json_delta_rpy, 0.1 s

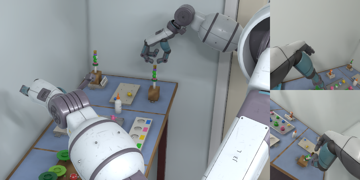R 607 -478 974, 1 -1 -100, 96 28 1, 3, tips 24 40 133, 27 73 135, 9 54 92. L 635 252 1129, 27 -72 -63, -95 -10 -29, 119, tips 21 13 152, 30 -130 154, 6 -130 154. Base. Camera -76 1231 1762, 37 -81 -45, -91 -42 2

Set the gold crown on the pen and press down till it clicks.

{"right": {"position": {"x": -0.3, "y": 0.2, "z": -0.5}, "grip": 0.00, "thumb": {"thumb_x": 0.0, "thumb_y": 2.0, "thumb_z": 0.0}, "index": {"index_x": 0.3, "index_y": -1.7, "index_z": 0.0}}}
